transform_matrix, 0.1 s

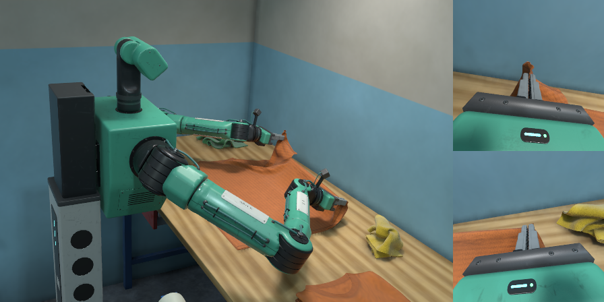R 756 -224 879, 94 -1 -33, 0 -100 1, 3. L 803 261 941, 97 0 -22, 0 -100 0, 3. Base. Camera -392 -1460 1696, 44 82 -37, 89 -45 6
right matrix: 0.328 -0.001 0.945 0.756 0.013 -1.000 -0.006 -0.224 0.945 0.015 -0.328 0.879; gripper: 0.003
left matrix: 0.223 0.004 0.975 0.803 0.005 -1.000 0.003 0.261 0.975 0.004 -0.223 0.941; gripper: 0.003
base: 0.000 0.000 0.000

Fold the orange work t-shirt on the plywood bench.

right matrix: 0.362 -0.001 0.932 0.762 0.022 -1.000 -0.009 -0.223 0.932 0.023 -0.362 0.875; gripper: 0.000
left matrix: 0.258 0.004 0.966 0.819 0.005 -1.000 0.003 0.263 0.966 0.004 -0.258 0.928; gripper: 0.001
